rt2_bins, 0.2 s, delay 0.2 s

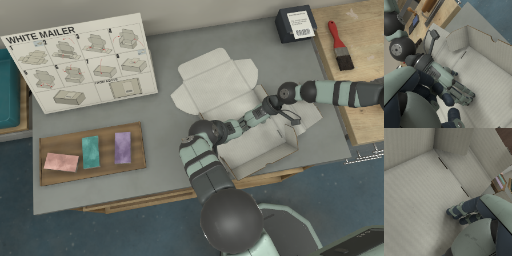R 525 -6 11, 2 5 -100, -2 100 5, 81, tips 14 -15 102, 17 85 105, 4 89 104, -11 90 102. L 486 124 164, 8 6 -99, -5 100 6, 0, tips 14 -28 91, 17 -43 90, 5 -37 56, -8 -35 50. Base. Camera 307 310 1006, 29 -12 -95, -40 -92 -1

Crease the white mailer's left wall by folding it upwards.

0 128 128 128 128 128 128 19 128 128 128 128 128 128 128 128 128 128 128 128 128 128 128 128 128 128 195 128 130 128 127 124 128 128 128 128 128 128 129 128 128 128
